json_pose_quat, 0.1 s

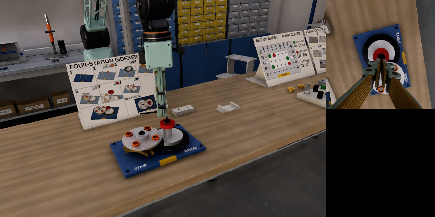R 802 81 149, 0 0 -100, 94 -35 0, 4. Camera 1469 -189 494, -84 34 -43, 41 91 -6
{"arm": {"position": [0.802, 0.081, 0.149], "rotation": [0.002, 0.822, 0.569, 0.001], "gripper": 0.004}}

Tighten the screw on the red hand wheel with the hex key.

{"arm": {"position": [0.803, 0.081, 0.147], "rotation": [0.002, 0.814, 0.580, 0.001], "gripper": 0.014}}
